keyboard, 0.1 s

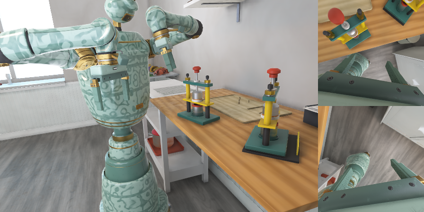R -159 161 641, 1 100 0, -55 0 -84, 110. L 47 87 871, 26 96 -6, -21 0 -98, 90. Base. Camera 1241, -2 28 96, 100 7 0

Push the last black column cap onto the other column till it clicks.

esc
